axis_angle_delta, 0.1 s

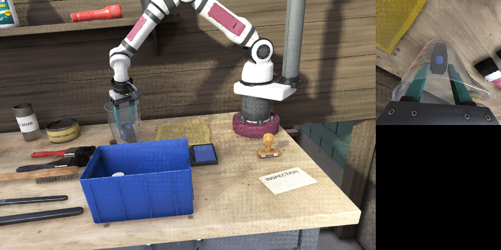R 344 -334 73, -6 -24 -97, 99 -14 -2, 43. Camera 811 430 426, -66 -64 -40, -67 74 -8

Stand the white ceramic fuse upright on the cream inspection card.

position: 0.1 0.0 3.6; rotation: -0.28 0.96 0.00 2.2
